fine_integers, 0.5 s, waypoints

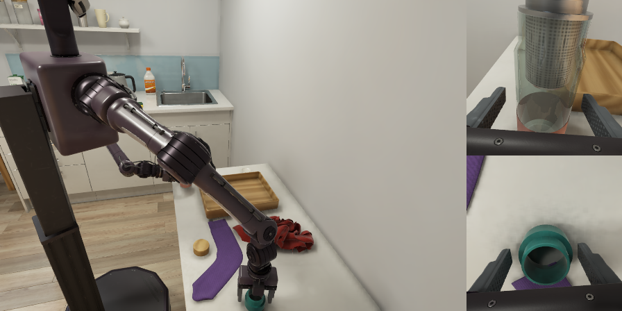R 268 -646 28, 0 0 -100, 71 -70 0, 83. L 469 21 77, 86 -45 -24, -46 -89 0, 96. Base. Camera -145 -933 794, 62 63 -47, 73 -69 5
26816,-64591,2773,-28968,-12054,-29,8300,46876,2140,7675,22060,-5364,17227,9594,0,0,0

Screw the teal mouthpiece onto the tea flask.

26819,-64604,1917,-28985,-12063,-18,4300,46868,2162,7694,22056,-5364,17234,5594,0,3,1
